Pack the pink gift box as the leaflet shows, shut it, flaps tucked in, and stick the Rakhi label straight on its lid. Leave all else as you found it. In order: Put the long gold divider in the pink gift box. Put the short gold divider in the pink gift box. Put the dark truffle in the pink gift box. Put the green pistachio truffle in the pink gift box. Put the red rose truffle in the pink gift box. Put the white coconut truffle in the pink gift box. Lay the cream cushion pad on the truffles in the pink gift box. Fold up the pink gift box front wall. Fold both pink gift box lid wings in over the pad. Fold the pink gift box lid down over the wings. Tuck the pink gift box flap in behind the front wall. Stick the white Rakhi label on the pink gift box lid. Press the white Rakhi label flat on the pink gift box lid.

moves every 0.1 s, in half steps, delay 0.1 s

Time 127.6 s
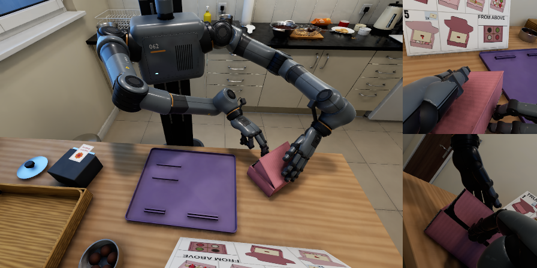C546 R549643364522593470554463425096t517487622i529605624m506604625r487540567e444579366 L571632353438572532519474595028t557396574i533357596m506347601r478355596e585595448

Ri500502499 Lm500504505r500499499
Rm500508498 Lr500501501
R500500498i500501499
Rm500508498 L498506500
R498498500m500508498 L498508502m500505506r500501500
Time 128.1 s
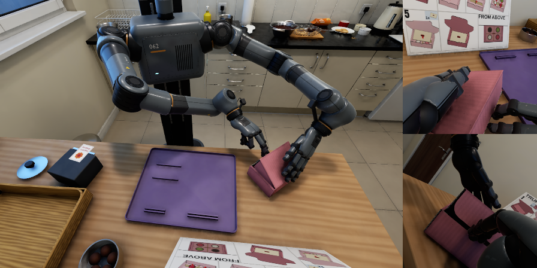C546 R549642364522593469554462425096t517487622i529604624m506605625r487540567e444579366 L571632353438572532519474595028t557396574i533357596m506346600r478354595e585594447

R498496502 L498508502502502502500r500502501
R500494502 Lm500505505r500501501
R502494498m500502500
R503496495m500501500 Lm500504505
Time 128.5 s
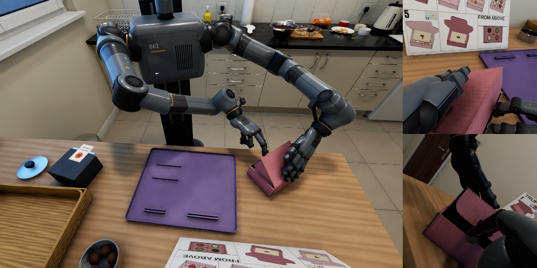C546 R549641364522593469554462425096t517487622i529602625m506611623r487540567e444579366 L571633353438572531519475595028t557396574i533357596m506347601r478356596e585595447

R503498494 L500506500m500505505
R503502494m500499500
Lm500505505
R502502498m500499501
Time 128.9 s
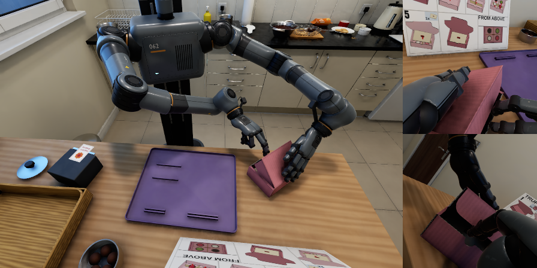C546 R550641363522593469554462425096t517487622i529602625m506611624r487540567e444579366 L571633353438572531519475595028t557396574i533357596m506347601r478356597e585595447

Rm500499501
Rm500499501
Rm500499500
Rm500499500
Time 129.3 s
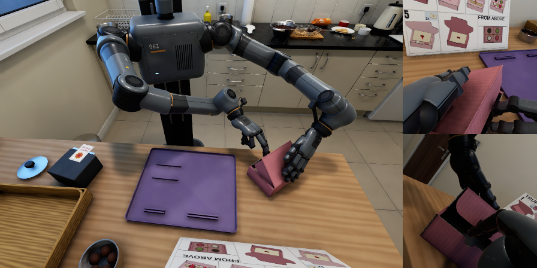C546 R550641363522593469554462425096t517487622i529602625m506608625r487540567e444579366 L571633353438572532519475595028t557396574i533357596m506347601r478356597e585595447

L498506502502500498500
R502502502500504500500 L499512504495502493500
R505502503500508500500 L499518506486504488500
R505502503500506500500 L499524506479506483500m500504504e505500538
